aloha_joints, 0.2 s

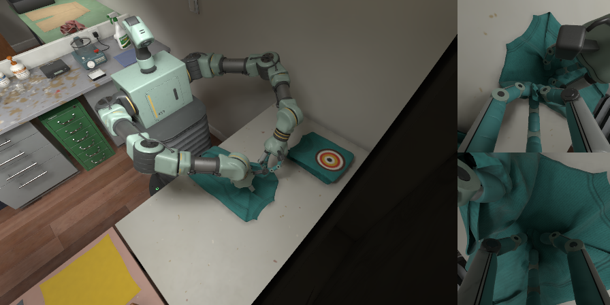R joints 101 8 -115 65 -72 75 -86, 566 35 31, -12 33 -94, 33 -88 -35, 27, tips 0 -22 147, 19 11 147, -19 10 147. L joints 103 29 -110 72 -73 76 -94, 603 111 89, 0 -46 -89, -26 -86 45, 1, tips 0 10 144, 7 -4 143, -7 -4 143. Torso joints 245. Base. Camera 932 -343 901, -48 39 -78, 68 73 -6
[1.806, 0.514, -1.924, 1.256, -1.268, 1.326, -1.641, 0.01, 0.000, 0.010, 0.144, 0.007, -0.004, 0.143, -0.007, -0.004, 0.143, 1.754, 0.138, -2.007, 1.143, -1.256, 1.304, -1.501, 0.19, 0.000, -0.022, 0.147, 0.019, 0.011, 0.147, -0.019, 0.010, 0.147, 0.245, 0.000, 0.000, 0.000]

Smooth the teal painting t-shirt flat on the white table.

[1.807, 0.514, -1.924, 1.256, -1.268, 1.327, -1.641, 0.18, 0.000, -0.013, 0.128, -0.021, 0.012, 0.118, 0.022, 0.012, 0.117, 1.778, 0.148, -2.010, 1.164, -1.257, 1.304, -1.467, 0.20, 0.000, -0.022, 0.147, 0.019, 0.011, 0.147, -0.019, 0.011, 0.147, 0.245, 0.000, 0.000, 0.000]
